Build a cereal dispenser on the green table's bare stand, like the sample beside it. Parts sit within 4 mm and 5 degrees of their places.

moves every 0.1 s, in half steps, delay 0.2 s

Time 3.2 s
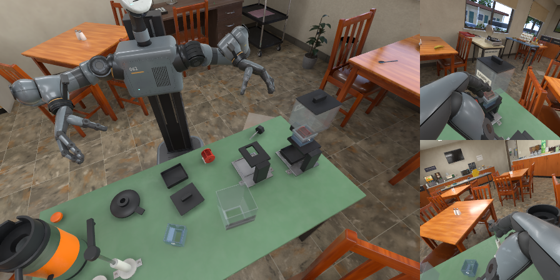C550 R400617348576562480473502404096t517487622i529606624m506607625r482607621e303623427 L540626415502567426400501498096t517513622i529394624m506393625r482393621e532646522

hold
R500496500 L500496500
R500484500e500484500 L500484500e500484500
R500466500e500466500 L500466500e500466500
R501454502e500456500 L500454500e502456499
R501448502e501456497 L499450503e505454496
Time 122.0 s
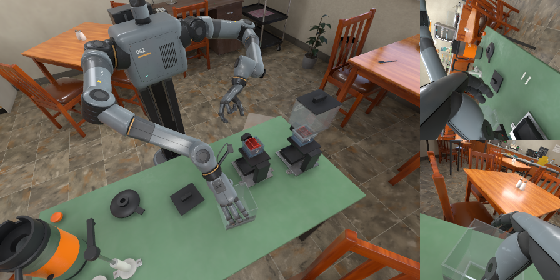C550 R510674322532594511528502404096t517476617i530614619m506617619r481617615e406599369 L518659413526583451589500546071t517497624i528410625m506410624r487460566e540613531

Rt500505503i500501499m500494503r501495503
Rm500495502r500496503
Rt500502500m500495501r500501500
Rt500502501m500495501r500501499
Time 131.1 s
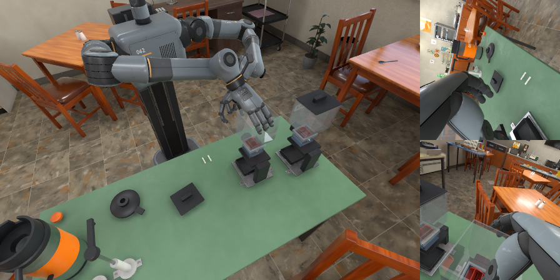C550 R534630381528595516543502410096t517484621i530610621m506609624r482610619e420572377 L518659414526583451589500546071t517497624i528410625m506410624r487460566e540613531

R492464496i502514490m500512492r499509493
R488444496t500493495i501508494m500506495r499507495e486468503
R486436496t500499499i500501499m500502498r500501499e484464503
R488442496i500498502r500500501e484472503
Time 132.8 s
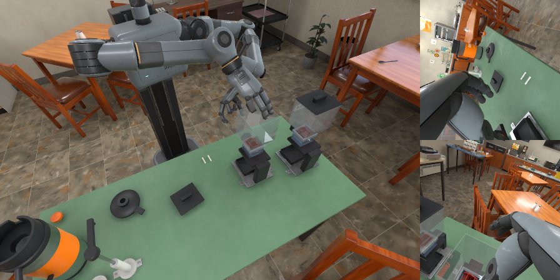C550 R531614380528595516543502410096t517485621i529608622m506610623r487545586e416565377 L518659413526583451589500546071t517497624i528410625m506410624r487460566e540613531

Rr500499495
R487494494499496498500t500505502i499495502m500494500
R466484482500490494500t499511502i499490501m500488500
R439492468503486489500t499511501i499489501m500488500
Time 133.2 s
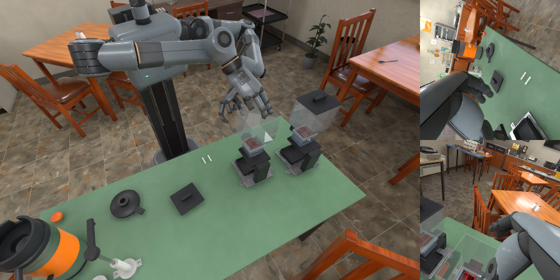C550 R531614380528595516544502410096t517487622i529606623m506607625r487540569e416565377 L518659413526583451589500546071t517497624i528410625m506410624r487460566e540613531

R415516455506482487500t500510501i499489500m500488500e388520462
R405548450509480489500t500511500i499489500m500488500e379532467
R413576453509484490500t500511500i499489500m500488500e393542477
R421594459508488493500t500511500i499489500m500488500
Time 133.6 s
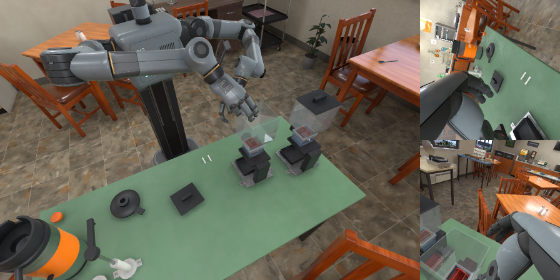C550 R517615372534592522554500416076t517500624i528592625m506593625r487540567e399567371 L518659414526583451589500546071t517497624i528410625m506410624r487460566e540613531

R426598462504490494500t500510500i499489500m500489500
R426598462502494493500t500509500i500496500m500495500
R423598460502498493500t500502500i500496500m500496500
R422598463500500494500t500502500i500498500
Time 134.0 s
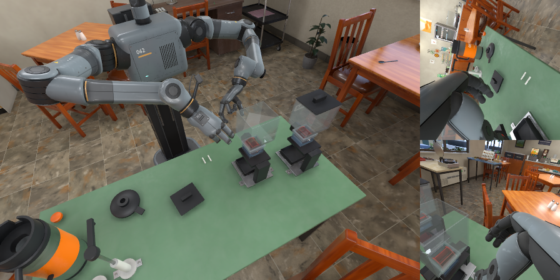C550 R502632365536589528561501420052t517511624i527580625m506580625r487540567e378577368 L518659413526583451589500546071t517497624i528410625m506410624r487460566e540613531

R421600461496502495500t500500499e437546513
R424598462494504496500t500507499i500496499m500496499r500500498e444550517
R424598462495506497500t500501500i500499500m500499500r500500499
R424598462493506498500t500501500m500501500
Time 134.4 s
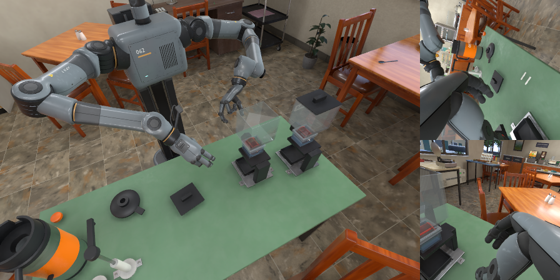C550 R485653357540587528561497421044t517515624i526576625m506576625r487540567e363588369 L517659413526583451589500546071t517497624i528410625m506410624r487460566e540613531

R424598462491508499500m500502500r500500501
R425596464490510501500m500501500
R430592467490510501500
R438582472491510503500
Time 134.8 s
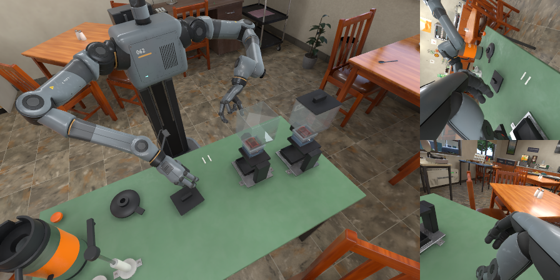C550 R467677347543588520556492418041t517518623i526575625m506576624r487540566e352601374 L518659413526583451589500546071t517497624i528410625m506410624r487460566e540613531

R453562478491508503500
R472538486492504503500
R488518496
R497502499
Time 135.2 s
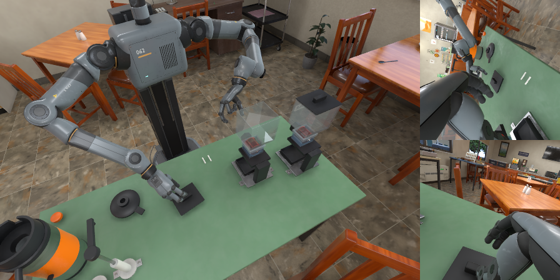C550 R454693341542590511551487415041t517518623i526575625m506576624r487540567e345614381 L518659413526583451589500546071t517497624i528410625m506410624r487460566e540613531

hold
hold
R509520501502500499500t500505500i499494499m500495500
R518540502504502501500e524528496
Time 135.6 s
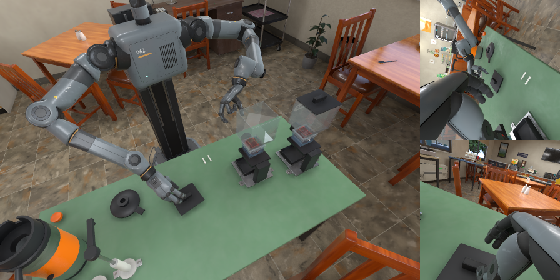C550 R454694341542590511551486415041t517518623i526575625m506576624r487540567e344616382 L518659413526583451589500546071t517497624i528410625m506410624r487460566e540613531

R521550506i499494500m500495500e527538499
R521550506502500499500t500504500i500496500m500495500e525542504
R515544506t500503500i500496500m500495500
R509528501t500503500i500495500m500495500
